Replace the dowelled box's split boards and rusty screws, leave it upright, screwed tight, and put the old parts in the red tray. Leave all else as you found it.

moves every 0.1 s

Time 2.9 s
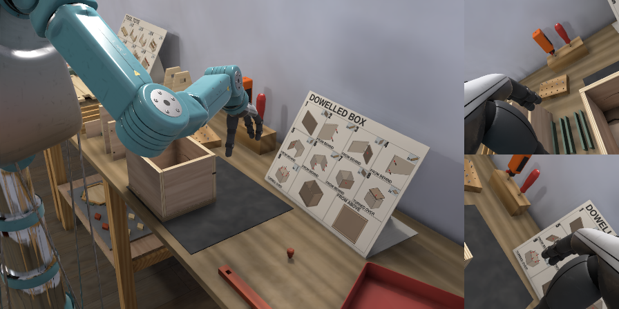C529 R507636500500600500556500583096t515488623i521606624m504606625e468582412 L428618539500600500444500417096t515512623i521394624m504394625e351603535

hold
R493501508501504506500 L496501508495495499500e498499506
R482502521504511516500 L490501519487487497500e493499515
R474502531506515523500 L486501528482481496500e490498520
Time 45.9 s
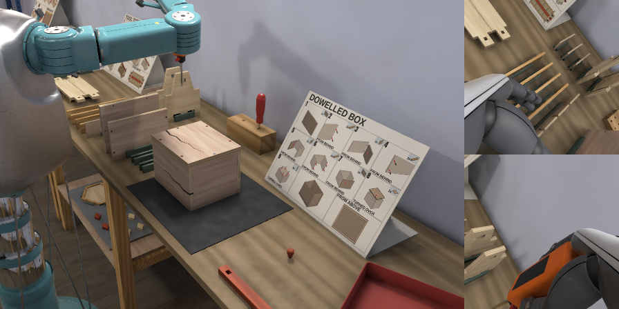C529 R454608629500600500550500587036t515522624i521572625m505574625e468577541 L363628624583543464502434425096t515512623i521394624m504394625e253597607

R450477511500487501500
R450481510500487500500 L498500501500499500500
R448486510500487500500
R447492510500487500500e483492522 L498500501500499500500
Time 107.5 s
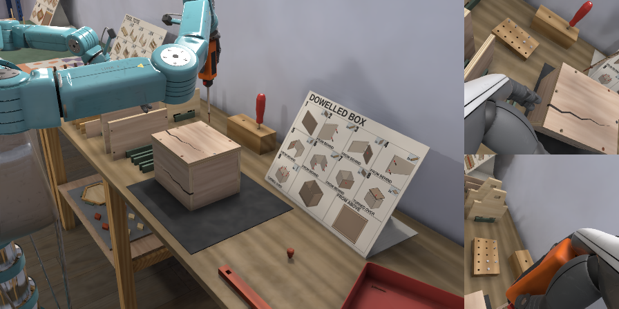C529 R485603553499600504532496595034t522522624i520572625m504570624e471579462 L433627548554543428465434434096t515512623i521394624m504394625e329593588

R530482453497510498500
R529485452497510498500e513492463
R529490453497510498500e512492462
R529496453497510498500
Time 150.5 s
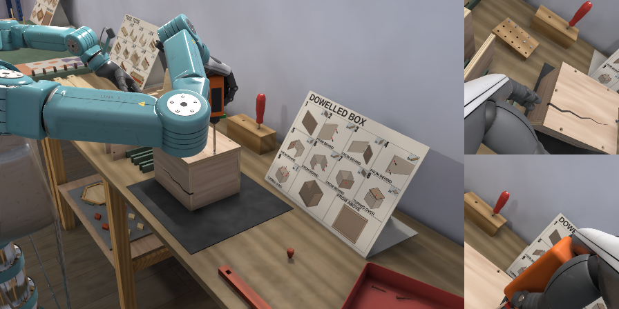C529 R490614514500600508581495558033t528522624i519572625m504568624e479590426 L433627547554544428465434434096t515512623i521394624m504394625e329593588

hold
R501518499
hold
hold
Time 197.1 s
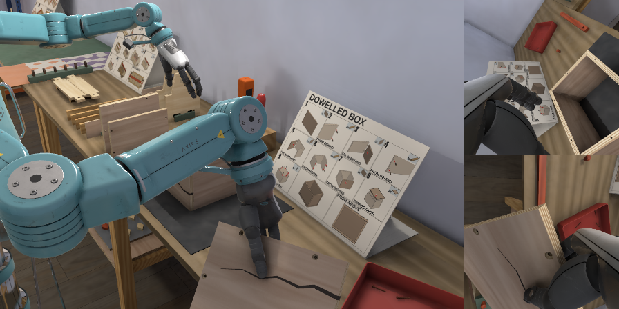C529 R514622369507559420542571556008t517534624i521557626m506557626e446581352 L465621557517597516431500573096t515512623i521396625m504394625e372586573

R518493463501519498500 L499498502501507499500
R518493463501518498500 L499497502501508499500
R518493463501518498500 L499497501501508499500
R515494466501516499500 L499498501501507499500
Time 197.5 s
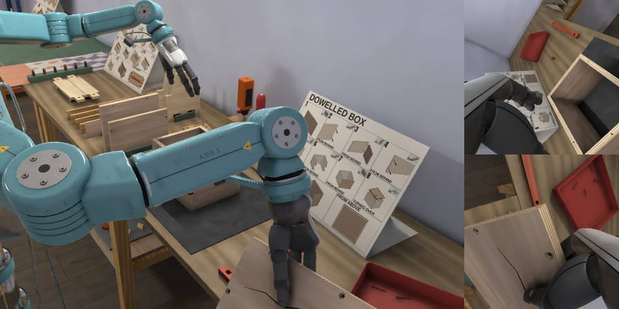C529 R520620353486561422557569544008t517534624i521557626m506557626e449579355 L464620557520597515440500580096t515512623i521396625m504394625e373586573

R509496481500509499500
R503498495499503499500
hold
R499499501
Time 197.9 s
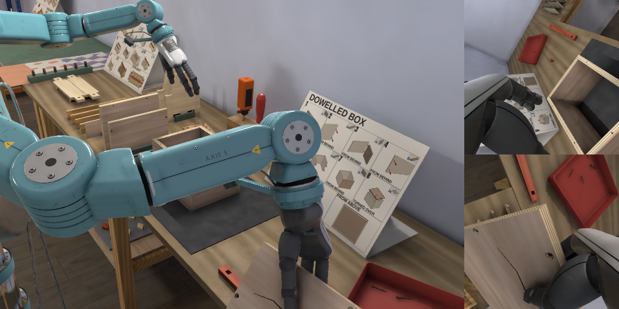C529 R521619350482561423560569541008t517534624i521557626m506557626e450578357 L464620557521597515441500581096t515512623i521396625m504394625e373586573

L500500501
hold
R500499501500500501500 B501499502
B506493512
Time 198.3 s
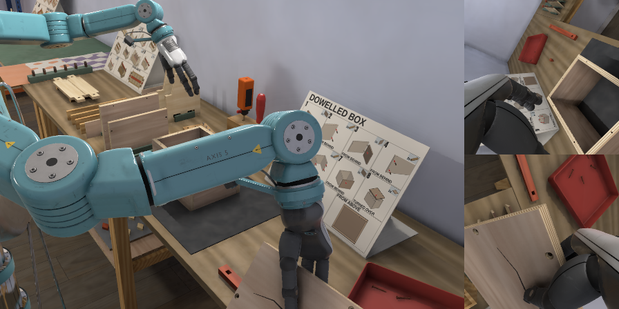C529 R522619351482561423559569541008t517534624i521557626m506557626e451578357 L464620558521597515441500581096t515512623i521396625m504394625e373586573

B514482528
B523471544
B530463556
B535458563
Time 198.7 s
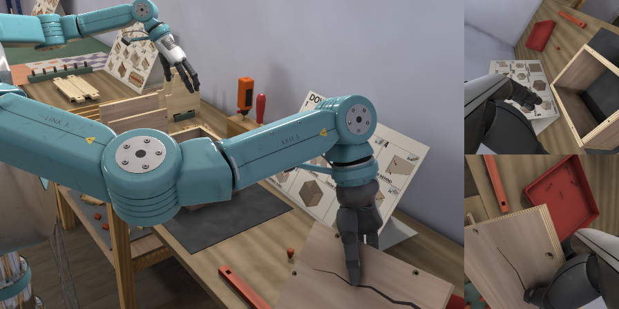C529 R550619367493562421553569550008t517534624i521557626m506557626e474578363 L463620564518597518430500571096t515512623i521396625m504394625e370586567

B537456567
B536457565
B531462559
B525469547
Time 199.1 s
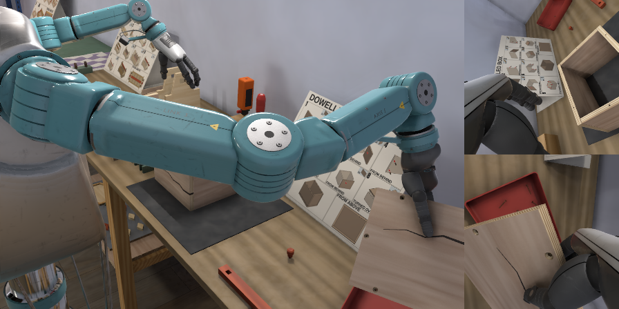C529 R583620395508561422542569559008t517534624i521557626m506557626e510578377 L460620571515597521418500557096t515512623i521396625m504394625e368586557

B517479533
B508490516
hold
hold
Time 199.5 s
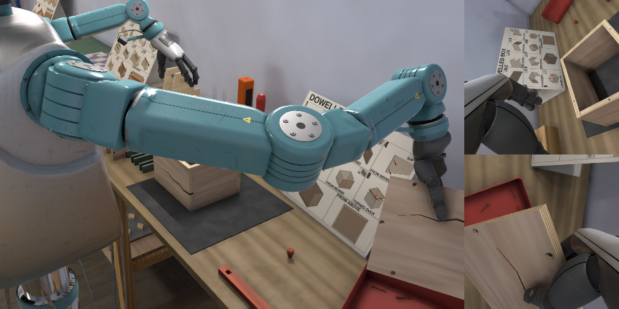C529 R589619402512561422540569560008t517534624i521557626m506557626e520578383 L459620573514597522415500553096t515512623i521396625m504394625e368586554

L499499499501500500500
L501500500
hold
hold
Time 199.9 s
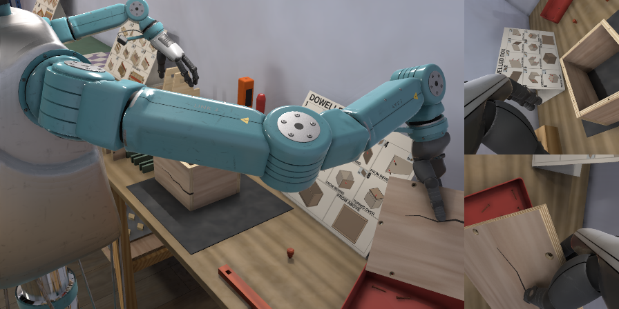C529 R589619402512561422540569560008t517534624i521557626m506557626e520578382 L459620573514597522415499553096t515512623i521396625m504394625e368586554

hold
R499500500 L499501500
R500505501i497470484m499484491e500508501 L500506500e502511499
R500512501e500519502 L500513500e504522498
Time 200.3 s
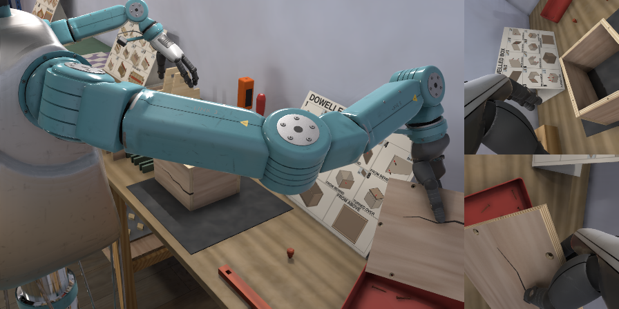C529 R589621402512562422540569560008t516534624i522557626m504557625e520579382 L459622573514596523415500553096t515512623i521396625m504394625e368587554

R500519501e501527503 L500521500e504530498
R500524500m502487494e501529502 L501525500e504532498
R500525500e501528501 L500526500e503531499
R500522500499500500500e501526501 L500522500e502528500
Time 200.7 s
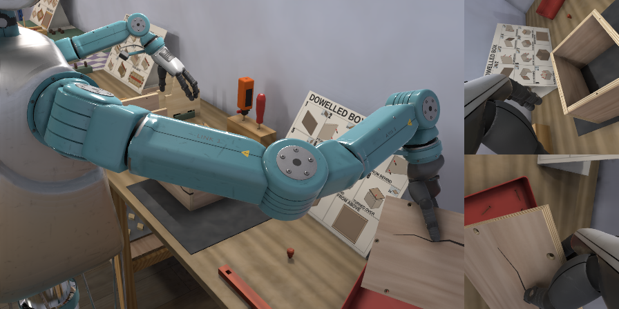C529 R589631402512561422540569560008t516534624i522557626m503557626e520591383 L459632573514597522415500553096t515512623i521396625m504394625e370600553

R500519500e502525501 L500520500e502526501
R499520501m502486492e502526500 L500522500e502527501
R499522500e502527500 L500523500e502528501
R500521500e502526500 L500521500e502527501
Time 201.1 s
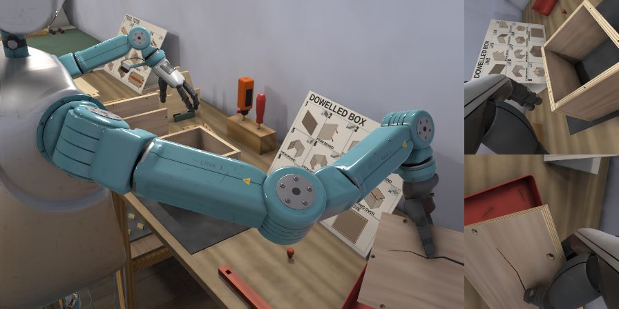C529 R589641402511561422540569560008t516534624i522557626m504557626e521602383 L459641573514596522415500553096t515512623i521396625m504394625e370612553

R500520500e502525500 L499520500e502526501
R499519500t503538479m500484492e502524500 L499520500e502525501
R499517500e502524500 L500519500e502524501
R500512500e502522500 L500514500e502523503
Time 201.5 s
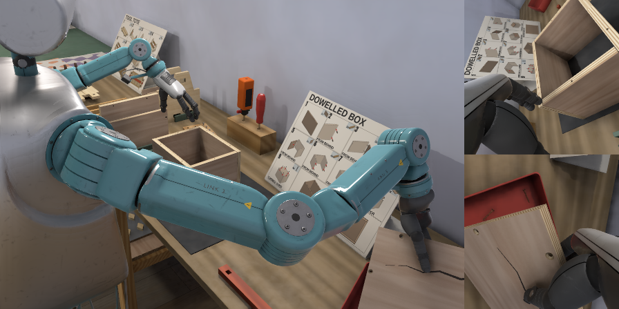C529 R589649402512561422540569560008t516533624i522557626m501556625e521613383 L459649573514596522415500553096t515512623i521396625m504394625e371623554

R500506500t503539479m503488494e502517500 Le503517501
R500500500500500500500
hold
R499500500
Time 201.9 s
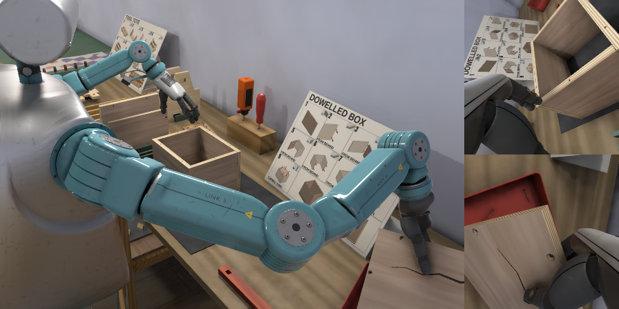C529 R589649402512562422540569560008t516533624i522557626m502557625e522617383 L459650573514596523415500553096t515512623i521396625m504394625e372627554

hold
hold
R499497500507500496500
R498493499514500492500
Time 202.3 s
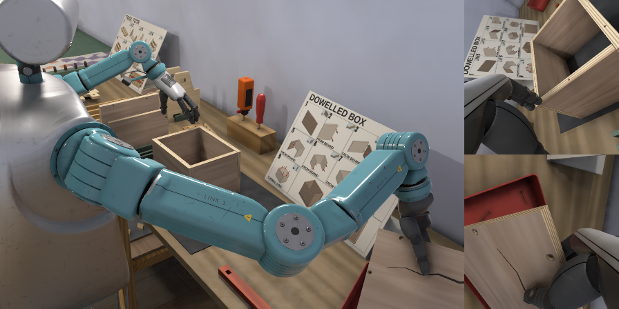C529 R589649402514566426543563565008t516533624i522557626m502557625e521617381 L459650573514597522415500553096t515512623i521396625m504394625e372627554

R498491498517499490500t502539479m503487493 L499500499
R498492498517499490500
R499492499517500490500
R499492499517500491500m501485492
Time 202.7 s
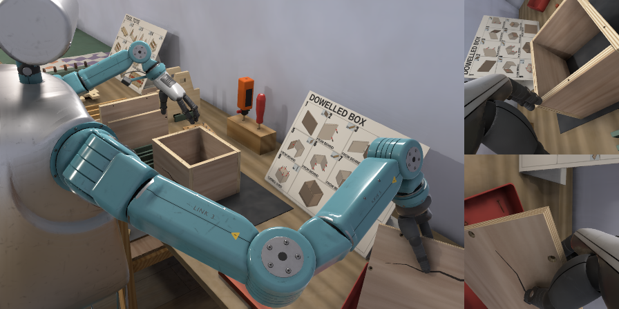C529 R589646402525579445550539578008t515534624i522556625m504558626e516617366 L459650573514597522415500553096t515512623i521396625m504394625e371627554

R498494498516499491500
R498495498516499491500
R498497498515500491500e482473465
R499497500513500492500e485448469
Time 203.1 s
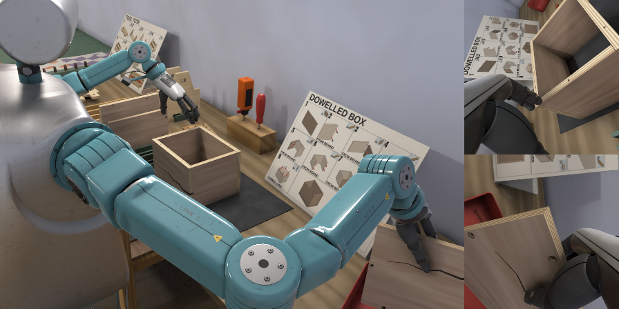C529 R588645402537585463553514584008t515533624i522556625m503557626e509610352 L459650573514596522415500553096t515512623i521396625m504394625e371627554

R499498502512499493500e488425479
R499498500514499492500e487425489
R498498497517500491500
R498500494518500491500
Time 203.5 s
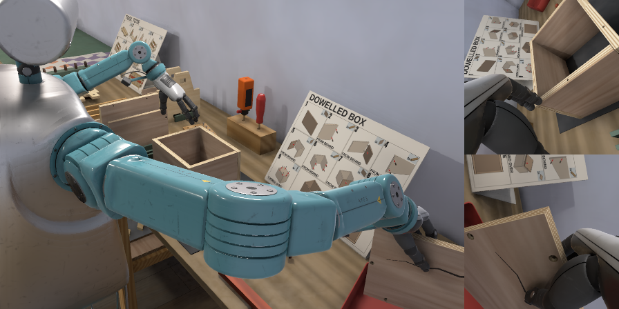C529 R588645403546586479552493585008t515533624i522556625m503558626e504584346 L459650573514597522415500553096t515512623i521396625m504394625e371627554

R499500496517500491500
R499502497514499492500
R498503499512499493500
R498503499510500494500
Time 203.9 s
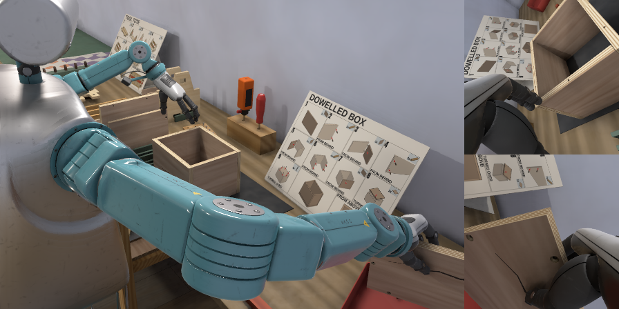C529 R588646403557582499549467581008t514533624i522556625m503558626e499586341 L459650573514596522415500553096t515512623i521396625m504394625e371627554

R499502500509500495500
R500502500508500495500
R500502499508500495500e494520493
R499501499508500495500t506539479i497472485
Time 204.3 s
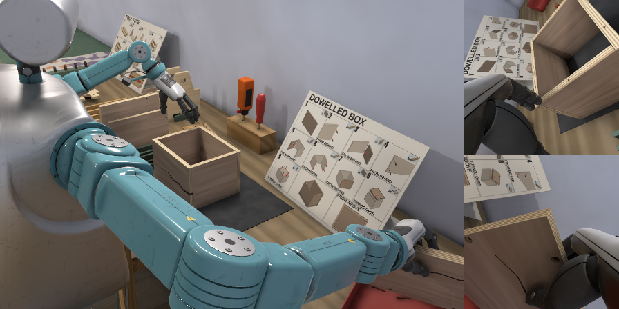C529 R588647403562578509546454576008t513533624i522555625m503558626e496594337 L459650573514596522415500553096t515512623i521396625m504394625e371627554

R499501499508500495500
R499502500508500495500e492525495 Le499500500
R500503500508500495500
R499503499507499495500
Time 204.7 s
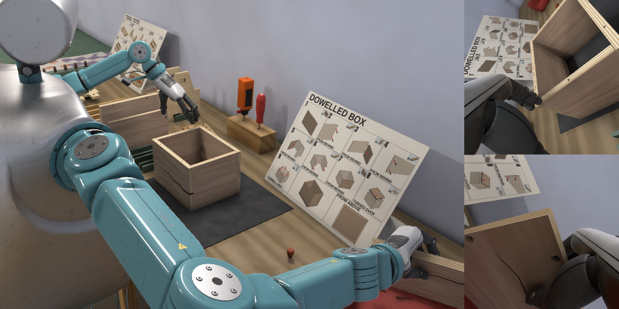C529 R588649403567572517542443571008t513533624i521556625m503558626e492605335 L459650573514596522415500553096t515512623i521396625m504394625e371627554

R499503500508499495500
R499507501506500497500e490533502
R500511501503500498500e495522504
R502513498501502499500t508539479i497472484m501483491e503500502
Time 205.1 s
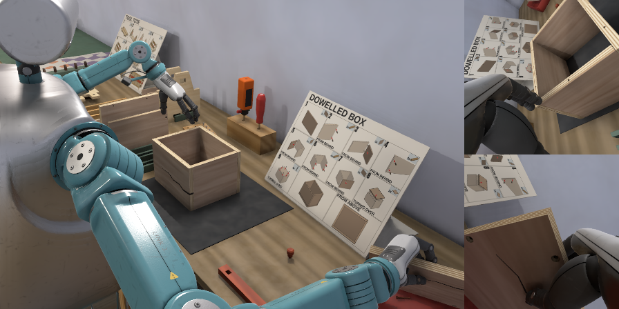C529 R588653403570568522540437567008t513533624i521556625m503558626e489618335 L459650573514596523415499553096t515512623i521396625m504394625e371627554

R501513499502501499500e513479502
R498512502502499498500m503484492e518472504
R498511504502498499500m505487493e517475506
R499513501502499499500e517482509
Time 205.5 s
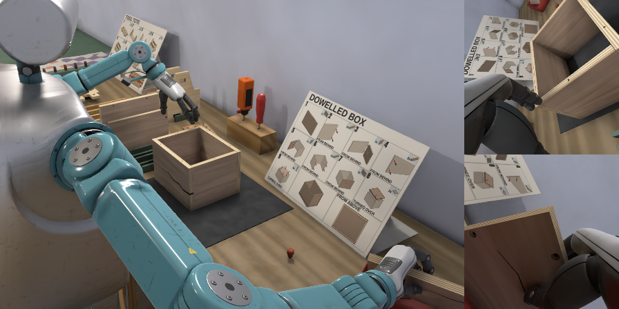C529 R588659403571566524539435565008t516533624i523556625m504557626e494609337 L459650573514596522415500553096t515512623i521396625m504394625e371627554

R500513501t505540479m501485492e516485510
R500513500
R499512500
hold
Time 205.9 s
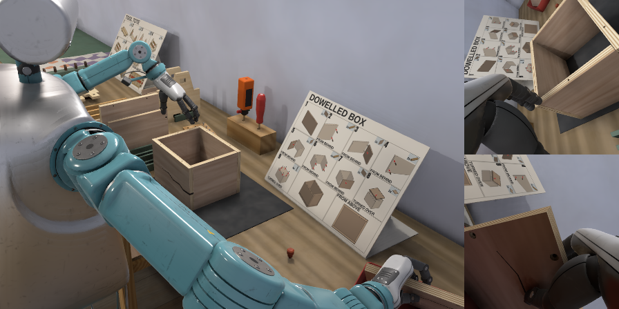C529 R588664403571566525538434565008t515533624i522556626m502557625e501604341 L459650573514596522415499553096t515512623i521396625m504394625e371627554

R500502500
R500500500
hold
hold
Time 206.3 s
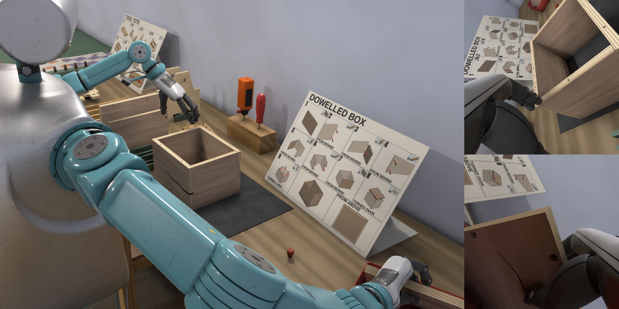C529 R588664403571566524538434565008t515533624i522556625m502557625e501603341 L459650573514596522415500553096t515512623i521396625m504394625e371627554

hold
R500501500t502522492i498485494m502493497
Rt500501500i500499500m500499500
R500500500t500499500i500501500m500501500
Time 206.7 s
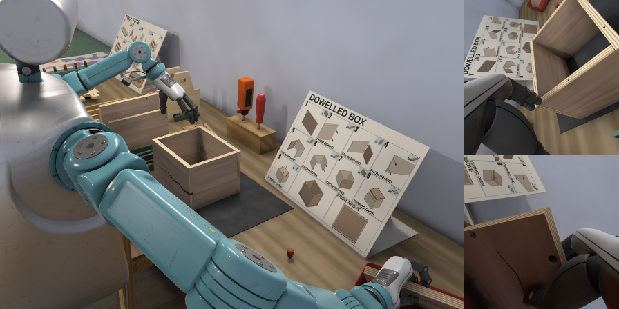C529 R588664403571566524538434565011t515531625i523556626m502557626e501603342 L459650573514596522415500553096t515512623i521396625m504394625e371627554

Rt500499500i500502500m499502500
Rt500500499i500502499m500503499
Rt500499499i500503500m500503500
Rt500495499i500509500m500509500
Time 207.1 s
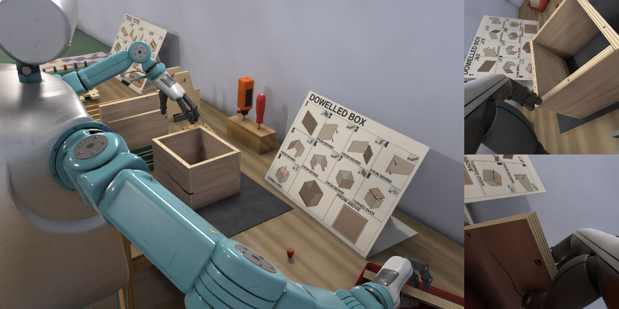C529 R588664403571566524538434565017t515527624i523559625m502560625e501603342 L459650573514596522415500553096t515512623i521396625m504394625e371627554

Rt500489499i499514500m501513500
Rt500484499i499517500m502517500
Rt499484499i499514500m502514500
Rt499488499
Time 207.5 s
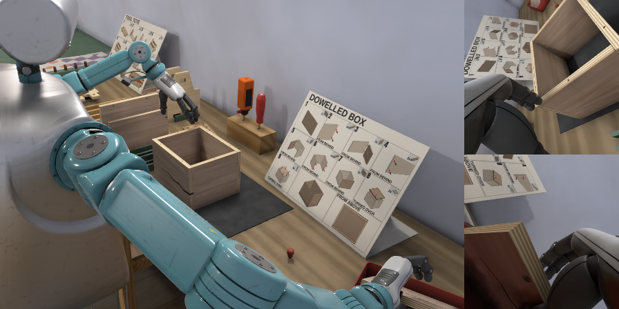C529 R588664403571566524538434565053t516509623i522577626m503578625e501603342 L459650573514596522415500553096t515512623i521396625m504394625e371627554

Rt499494500m501503500
Rt499499501
Rt500502501
R498502497t500504501
R494505491t500506501
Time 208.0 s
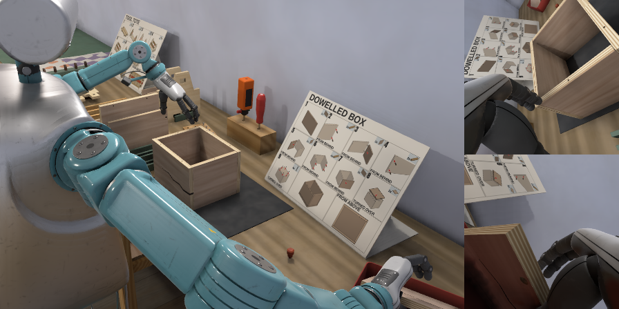C529 R588664403571566524538434565058t515506624i521579626m504579625e501603341 L459650573514596522415500553096t515512623i521396625m504394625e371627554

R491508486t500506500e495499494
R490508484t500506500e495497495
R490508485t500506500e497497496
R491507485t500505500
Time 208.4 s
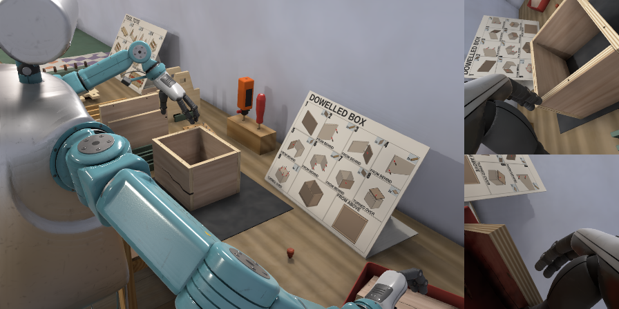C529 R584668397571566524538434565053t515511624i521579626m504579625e499602339 L459650573514596522415500553096t515512623i521396625m504394625e371627554

R491506485t500505500
R491500485e492497492
R491496486t499503500e490493491
R491495487e491493492
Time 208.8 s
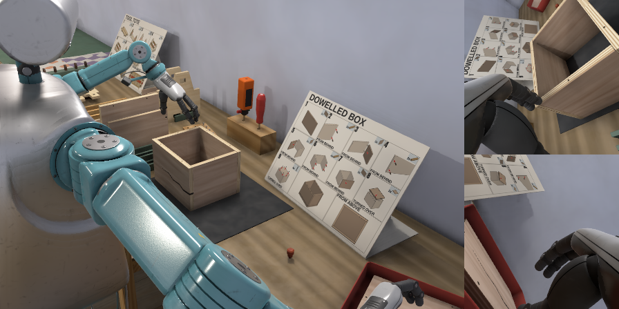C529 R580668391571566524538434565049t515515624i521579626m504579625e495601337 L459650573514596522415500553096t515512623i521396625m504394625e371627554

R493486489t499500500e487490490 Le500500500
R497468494t500499500e480486487 L500500500
R499466498
R500480500
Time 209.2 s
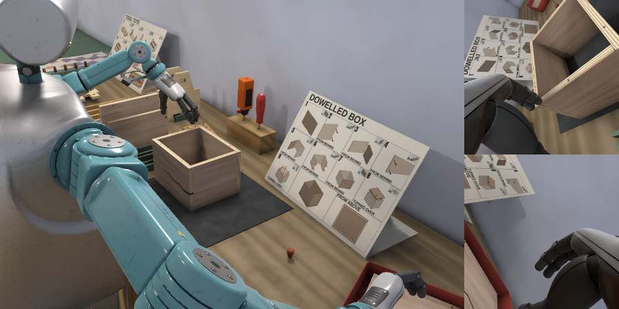C529 R578658388571566524538434565049t515515624i521579626m504579625e488596332 L459650573514596522415500553096t515512623i521396625m504394625e371627554

hold
hold
hold
R505493525505500500500t500503500i500497500m500497500 L504496498t500498501i500503501m500503500
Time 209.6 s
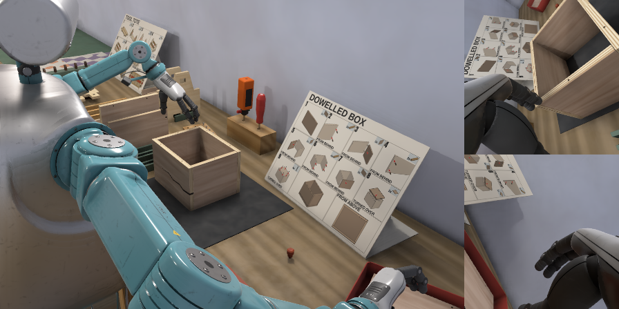C529 R578657388571566524538434565049t515515624i521579626m504579625e488596331 L459650573514596522415500553096t515512623i521396625m504394625e371627554

R510487551510500500500t500505500i500495500m500495500 L510492495501500499500t500492502i500508501m500508500
R513484564512500500500i500495500m500495500 L513491494t500488501i500511500m500512500
R513484563512500500500t500504500i500495500m500495500 L513492494501500499500t500487501m500512500
R512484562512500500500t501505499i500496499m500498499 L512492494501500499500t500490500i500504498m500512500
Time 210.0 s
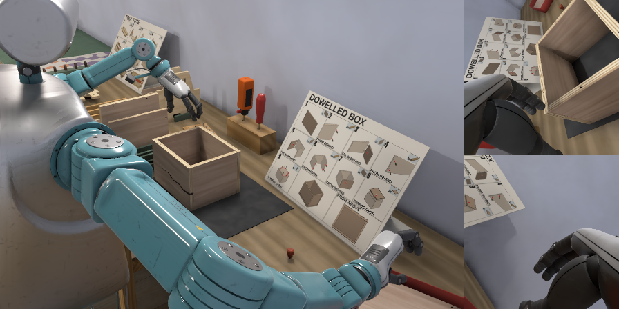C529 R583651411571561534538425554039t515519624i521574626m504574625e499599339 L463647571515596524415500553081t515502625i521408626m504405625e375626554

R510485562511500501500t501516497i499489498m500495499 L513493494502500499500i500506499m500512500
R506487563510501502500t500501500i500498500m500499500 L514494494t499497498i500511500m500512500
R499490564509501505500t500508498i500494499m500496499 L514495493501500499500t499493499i500512500m500512500
R492494564507501507500t499493502i500506501m500502501e526501537 L514497493501500499500t500489500i500512500m500512500
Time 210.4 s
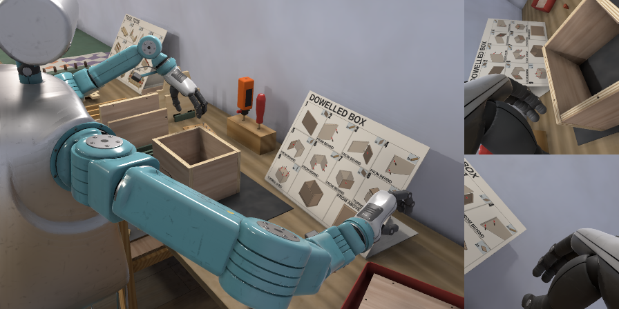C529 R586645438569558543542419542027t515527623i521568625m504571625e511602353 L469644568516595525415500553060t515494624i521418625m504420625e380625554

R487497564506501509500t500495501e525499541 L514498493502500499500t500489500i500510500m500505500
R485498564505501510500e522499542 L514498493t500489500i500505500m500504500
R483499563504500511500e520499546 L515499493501500499500t500501500i500501500
R477499560502499511500e516497544 L515500493501500499500t501491499i500507499m500506499
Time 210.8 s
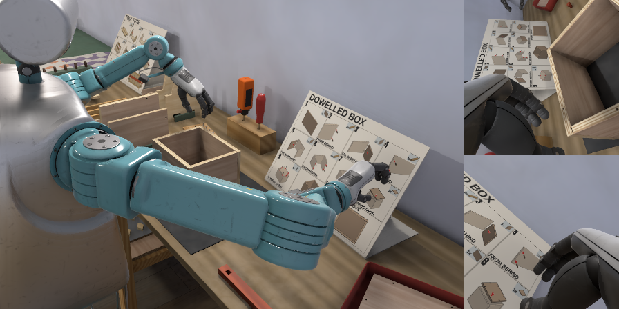C529 R579645466561564547554423535035t515522624i521572625m504572626e521601371 L475643565517595527415500553041t515483624i521426625m504427625e385625553

R470497557500498512500e512495541 L514500493502500499500t500499500i500502500m500501500
R462497552498497513500e509491538 L514499493502500498500t500495500
R457497548497496513500e507488536 L514500492t501487498i500507499m500503499
R455498546495495514500e505488537 L514502493501500499500t500499500i500499500m500499500
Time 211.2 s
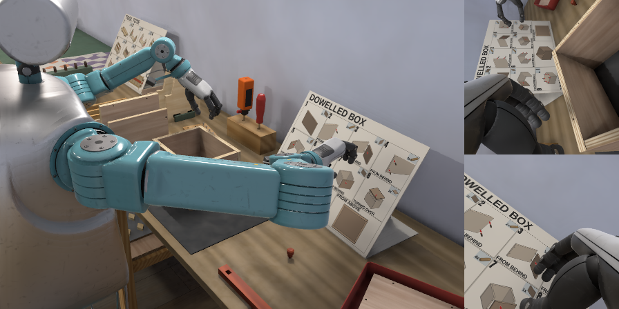C529 R564644488547574548565434539035t515522624i521572625m504573626e525598387 L481643562518594529415500553033t515477624i521430625m504429625e390625552

R454498546494494514500e502488540 L515502493502500499500
R453497545495494514500e500487539 L515502493
R451497542495493513500e497485541 L514502492501500499500
R447499534493492513500 L514504493501499499500
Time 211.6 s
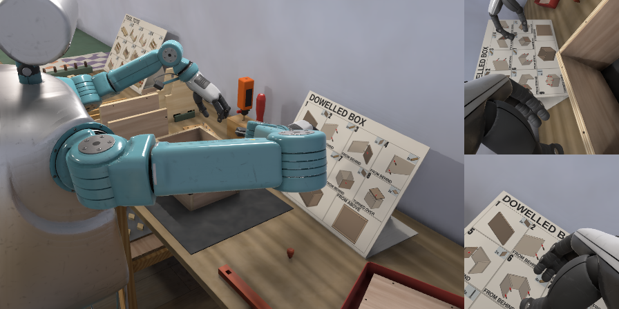C529 R543644507526585545572452549036t515522624i521572625m504573626e526593404 L487644559519593531415500553035t515478624i521428625m504428625e394625550

R442498526491490512500 L514503493502500498500
R438499518490488511500e494486525 L513505493502500499500
R438498515491487510500e492482525 L513506493502500499500
R438498515491487511500 L513507494
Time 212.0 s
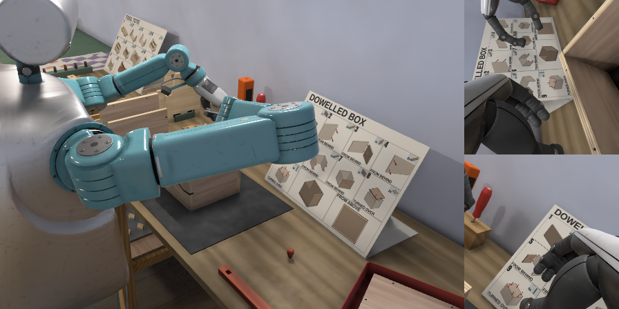C529 R517643516506593535569471566036t515522624i521572625m504573626e523586416 L493646557520592534415500553036t515479624i521428625m504428625e398626548

R438500515490487511500 L513507494501500499500
R438505515490487510500 L513508494501500499500
R440512515491488510500e485498534 L512509494501500499500
R447527513492490509500 L511511494501500499500
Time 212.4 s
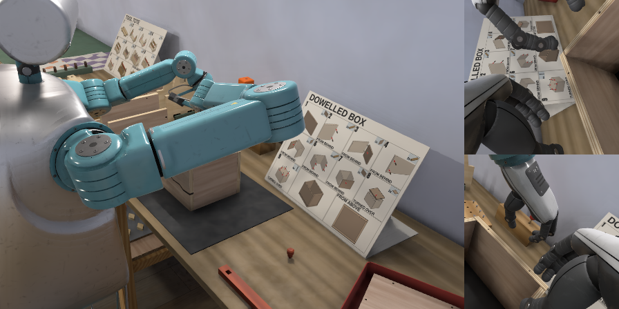C529 R491646522486597521559491580036t515522624i521572625m504573626e518583429 L499650554522591535415500553036t515479624i521428625m504428625e402627545

R458538510493492507500 L510510495501500499500
R476529506496495504500 L507506497
hold
R500500500 L500500499
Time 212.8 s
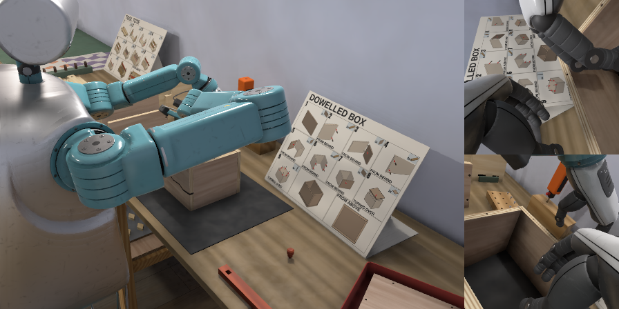C529 R479656524478597513553500585036t515522624i521572625m504573626e514589437 L502652553522591536415500553036t515479624i521428625m504428625e404628544

hold
hold
R500498500 L500498501
R500492500e503512495 L500492500e500494498
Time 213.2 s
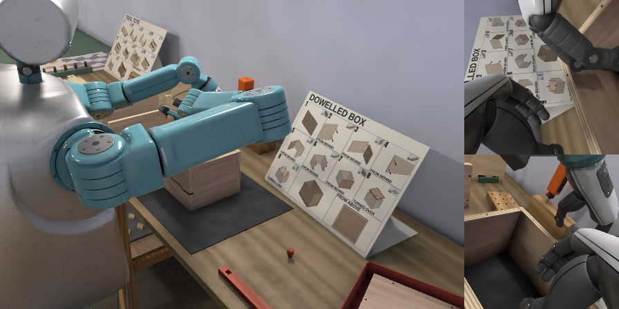C529 R479656524478597514553500585036t515522624i521572625m504573626e514589437 L501652553522591536415500553036t515479624i521428625m504428625e404627544

R500484500e503518491 L499484500e500486495
R501479499e500514491 L500477499501500500500e500480493
R500474499501500500500e498507492 L500473499e501476494
R500475500e496502494 L500474500e501477495
